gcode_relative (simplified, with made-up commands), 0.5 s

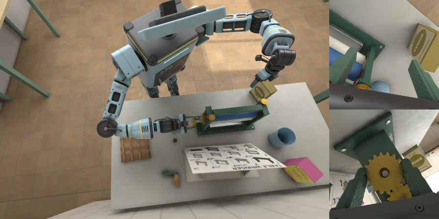R 422 -95 981, 25 80 -55, -81 49 34, 54. L 498 299 1165, 0 1 -100, 15 99 1, 80. Base. Camera 577 -403 1962, -31 21 -93, 60 80 -2

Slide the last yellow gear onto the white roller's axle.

T1 G91 G1 X23.8 Y41.3 Z-0.1 A0.0 B0.0 C0.0 S43.7
